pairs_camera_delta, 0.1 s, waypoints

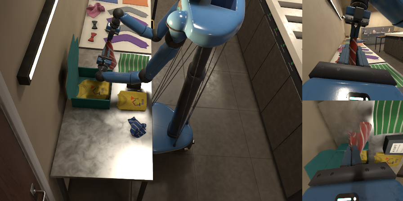R -305 -446 2037, -37 64 67, 93 25 28, 6. L -316 -361 1982, 11 -89 45, 93 25 28, 24. Base. Camera 1653, 13 -60 -79

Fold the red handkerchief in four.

R: position x=+0 y=+0 z=+1 rotation rx=-0.4 ry=+0.2 rz=-0.1 grip=-3 | L: position x=+0 y=-1 z=+0 rotation rx=-0.2 ry=+0.3 rz=-0.4 | base forward=+0 left=+0 turn_left=+0.0
